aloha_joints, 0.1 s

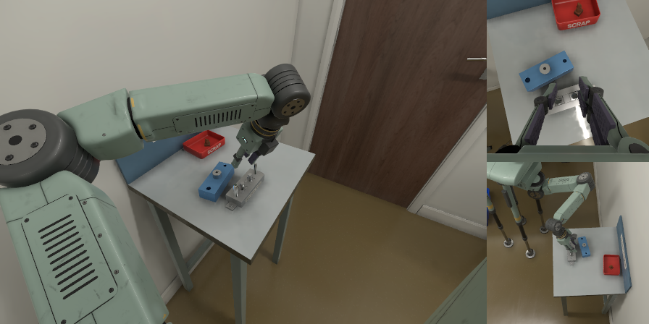R joints -17 114 75 115 88 101 -107, 619 -276 106, 46 7 -89, 16 -99 0, 38. Torso joints 520. Base. Camera 230 -44 461, 67 -40 -63, -51 -86 0
[-0.305, 1.992, 1.313, 2.010, 1.544, 1.765, -1.872, 0.31, 0.520, 0.000, 0.000, 0.000]

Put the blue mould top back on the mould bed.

[-0.452, 1.959, 1.254, 2.123, 1.608, 1.704, -1.715, 0.33, 0.520, 0.000, 0.000, 0.000]
